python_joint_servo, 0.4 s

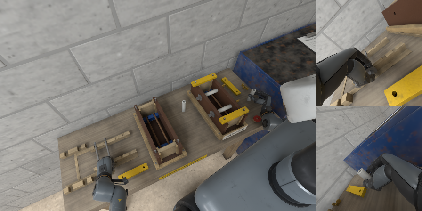R joints -8 65 -60 65 -66 -62 -107, 393 -576 52, 98 2 -21, 2 -100 -1, 17, tips 17 27 124, 25 60 125, 6 61 124, -13 40 65. L joints -12 47 -27 97 4 -16 39, 499 326 31, 26 -4 -97, -95 20 -26, 17, tips 17 -27 123, 25 -60 125, 6 -60 124, -13 -40 64. Torso joints 824. Base. Camera 99 185 931, 52 -23 -82, -53 -84 -10
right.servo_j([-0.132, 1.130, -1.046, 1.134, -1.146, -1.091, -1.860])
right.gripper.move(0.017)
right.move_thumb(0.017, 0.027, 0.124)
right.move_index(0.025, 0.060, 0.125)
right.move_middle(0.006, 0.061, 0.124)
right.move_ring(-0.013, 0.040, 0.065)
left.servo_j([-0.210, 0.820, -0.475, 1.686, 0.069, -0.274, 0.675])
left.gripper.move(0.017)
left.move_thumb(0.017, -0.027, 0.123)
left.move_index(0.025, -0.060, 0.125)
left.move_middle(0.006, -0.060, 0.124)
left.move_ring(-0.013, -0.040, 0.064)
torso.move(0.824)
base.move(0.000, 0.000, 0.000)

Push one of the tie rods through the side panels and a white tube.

right.servo_j([-0.141, 1.149, -1.038, 1.165, -1.136, -1.092, -1.874])
right.gripper.move(0.001)
right.move_thumb(0.020, 0.060, 0.111)
right.move_index(0.024, 0.042, 0.118)
right.move_middle(0.006, 0.046, 0.117)
right.move_ring(-0.013, 0.040, 0.061)
left.servo_j([-0.160, 0.944, -0.512, 1.836, 0.149, -0.477, 0.706])
left.gripper.move(0.002)
left.move_thumb(0.021, -0.058, 0.111)
left.move_index(0.024, -0.043, 0.118)
left.move_middle(0.006, -0.046, 0.118)
left.move_ring(-0.013, -0.040, 0.059)
